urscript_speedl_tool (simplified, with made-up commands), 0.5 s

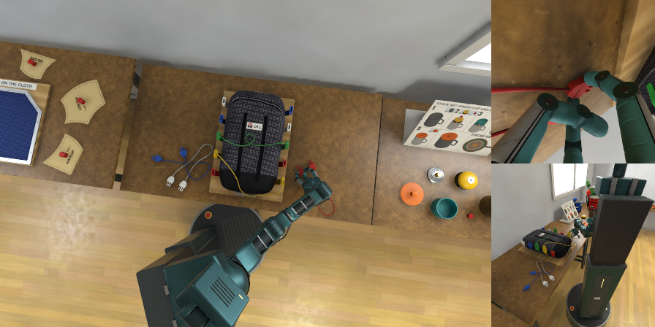R 263 1513 130, -28 76 59, -34 -65 68, 36, tips 0 30 106, 22 12 157, -21 12 156. Base. Camera 1524, -1 99 12, 100 1 0

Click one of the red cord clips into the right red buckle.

speedl(in_tool([-0.003, 0.044, -0.047, 0.10, 0.01, -0.09]), a=5)
rq_move(219)
set_thumb([0.000, 0.000, 0.000])
set_index([0.000, 0.000, 0.000])
set_middle([0.000, 0.000, 0.000])
set_base([0.000, 0.000, 0.000])
